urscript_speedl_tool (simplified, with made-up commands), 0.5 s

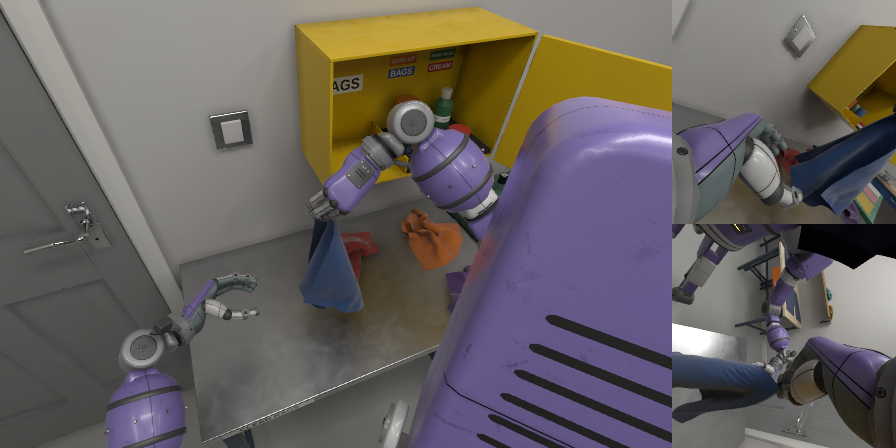R -16 453 486, -56 79 27, -43 0 -90, 0, tips 13 46 123, 22 49 125, 3 50 126, -12 47 122. L -166 648 432, 94 26 21, 21 0 -98, 60, tips 15 -9 124, 21 -84 125, 4 -84 125, -13 -85 121. Base. Camera 824, 1 70 71, 100 -2 0

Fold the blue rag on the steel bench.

right: speedl(in_tool([0.000, 0.000, 0.000, 0.00, 0.00, 0.00]), a=5)
right: rq_move(255)
right: set_thumb([0.000, 0.000, 0.000])
right: set_index([0.000, 0.000, 0.000])
right: set_middle([0.000, 0.000, 0.000])
right: set_ring([0.000, 0.000, 0.000])
left: speedl(in_tool([0.000, 0.000, 0.000, 0.00, 0.00, 0.00]), a=5)
left: rq_move(95)
left: set_thumb([0.000, 0.000, 0.000])
left: set_index([0.000, 0.000, 0.000])
left: set_middle([0.000, 0.000, 0.000])
left: set_ring([0.000, 0.000, 0.000])
set_base([0.000, 0.000, 0.000])
